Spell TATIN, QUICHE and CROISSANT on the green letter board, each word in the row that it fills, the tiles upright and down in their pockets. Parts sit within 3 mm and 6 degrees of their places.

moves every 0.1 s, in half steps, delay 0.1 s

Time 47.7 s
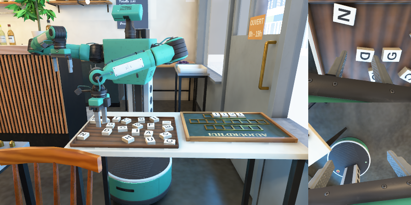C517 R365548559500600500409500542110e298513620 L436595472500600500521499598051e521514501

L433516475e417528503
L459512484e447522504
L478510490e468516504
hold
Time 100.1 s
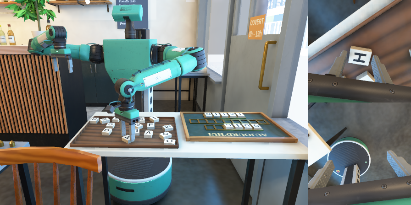C517 R365548559500600500409500542110e299514620 L470605457501600500429500571051e547525505

hold
hold
hold
L503496501
L503480501500500500491
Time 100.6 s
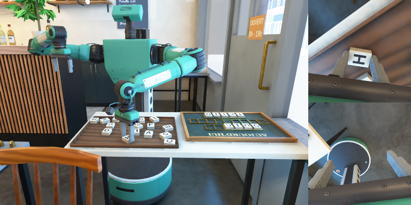C517 R365548559500600500409500542110e299514620 L470605457501600500429500571043e547525505

L503464503
L511460507498504501500
L524462509500506500500
L548468512500510500500
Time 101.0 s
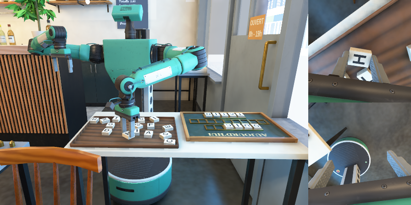C517 R365548559500600500409500542110e299514620 L471600458501600499430501572043e549523505

L569476518500514500500e560488525
L590484526500520500500e576490535
L604488530502522499500e583494543
L611494532502524499500e588498552
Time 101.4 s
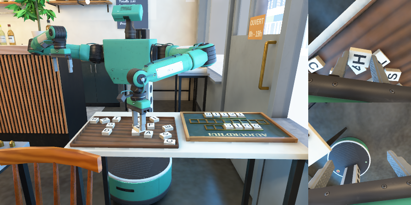C517 R365548559500600500409500542110e299514620 L485594461501600499439501579043e562520511

L611496532500524500500e585502557
L611498532500524500500e580504561
L611500532502524499500
L611500532501524497500
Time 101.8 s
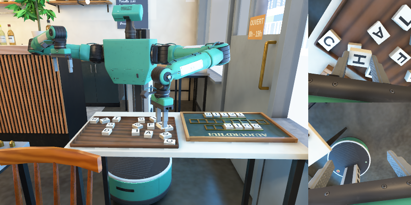C517 R365548559500600500409500542110e299514620 L513593468500600500457500590043e587521528

L608498531499524498500
L606498531500524500500
L606498531500524500500
L606498531500522500500
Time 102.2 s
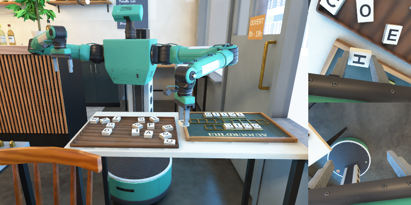C517 R365548559500600500409500542110e299514620 L534594474500600500472500596043e598523541

L606500531499522498500
L608504531499524498500
L606508531499524498500
L589512528500520500500
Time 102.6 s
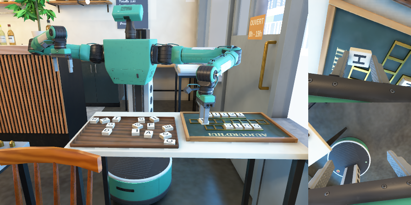C517 R365548559500600500409500542110e299514620 L561594481500600499492501600043e611526562

L572516521502516499500
L546514513501510497500
L528512508499506498500
L513506506
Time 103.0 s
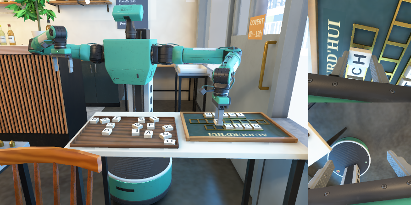C517 R365548559500600500409500542110e299514620 L575597485500600500503500600043e613527569

hold
hold
hold
hold
hold
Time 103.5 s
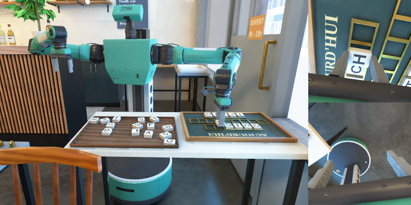C517 R365548559500600500409500542110e299514620 L576599485500600500504500600043e613528570

L496496501
hold
hold
L499498503
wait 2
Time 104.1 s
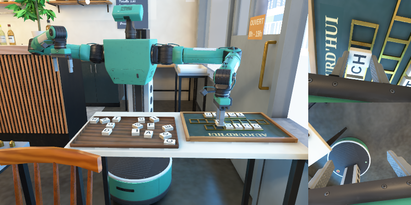C517 R365548559500600500409500542110e299514620 L576598485500600500504500600043e613528570

L499504503
L499510503
L501512502
L501514502
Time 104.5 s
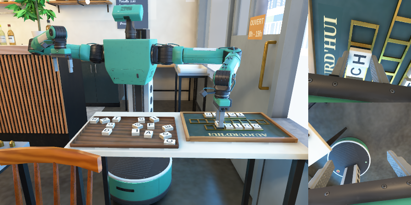C517 R365548559500600500409500542110e299514620 L576600485500600500504500600043e613528569

L499514503
L499512503
hold
hold
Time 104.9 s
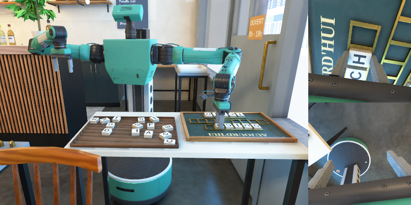C517 R365548559500600500409500542110e299514620 L576603485500600500504500600043e613528569

L499500503500500500510
L499500503500500500508
hold
hold
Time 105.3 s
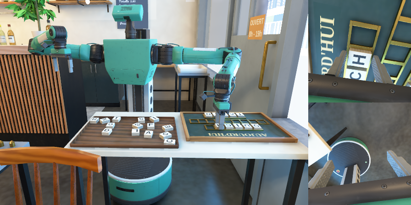C517 R365548559500600500409500542110e299514620 L576604485500600500504500600051e613528569

L500494500
L500482500
L499470503500502500500
L490468503500506500500
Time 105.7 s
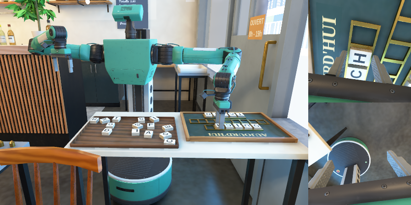C517 R365548559500600500409500542110e299514620 L576601485500600500504500600051e613528569

L478472503500510500500
L459476503500522500500
L440482502500532500500
L419486503500542500500
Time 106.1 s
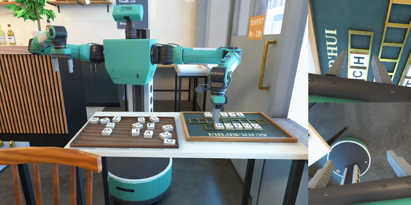C517 R365548559500600500409500542110e299514620 L567595485500600500521500598051e612527566

Re500500500 L406490503500550500500e480486452
L402494502500552500500
L402494502500552500500
L401500504500552500500
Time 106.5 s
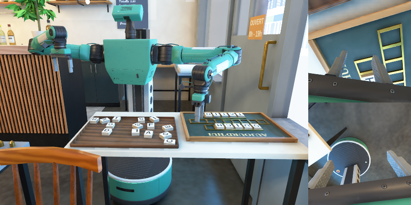C517 R365548559500600500409500542110e299514620 L546594486500600500557500582051e607525555

L403500504498552501500
L403502504500552500500e460490435
L404506503500552500500e453488431
L419510503501544502500e459492444
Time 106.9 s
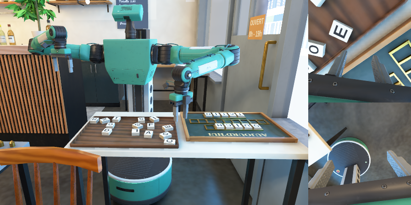C517 R365548559500600500409500542110e299514620 L527595486500600500582500557051e601523544

L438514503501532502500e462498453
L459512503500522500500
L475510502500514500500
L488508502
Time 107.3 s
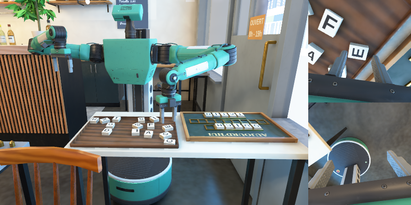C517 R365548559500600500409500542110e299513620 L514598487500600500593500537051e593522534

hold
hold
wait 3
L503498501
hold
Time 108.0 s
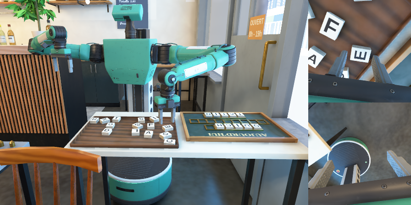C517 R365548559500600500409500542110e299513620 L513599487500600500593500536051e592522533

hold
L501498502
hold
L501500502
L501510502
L501520502
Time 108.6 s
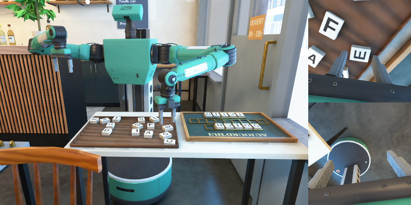C517 R365548559500600500409500542110e299513620 L514600487500600500593500536051e592523533

L501524502
L501522504
L501514502
L501504502500500500484
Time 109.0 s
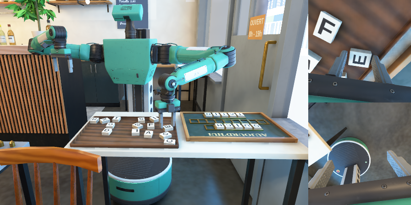C517 R365548559500600500409500542110e299513620 L514605487500600500593500536051e591524532

L501500502
hold
hold
L501496502
L501480502498500501491
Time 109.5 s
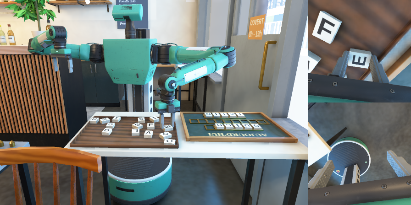C517 R365548559500600500409500542110e299513620 L514605487500600501593500536043e591525532

L501464502
L507460502500494500500
L517464501502488499500
L534472502500478500500
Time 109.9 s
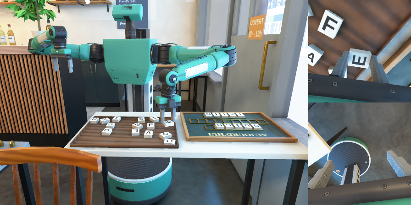C517 R365548559500600500409500542110e299513620 L515598487500600500592500539043e593523534

L551478501500468500500
L566482502500458500500
L574488502500452500500
L578494500500450500500
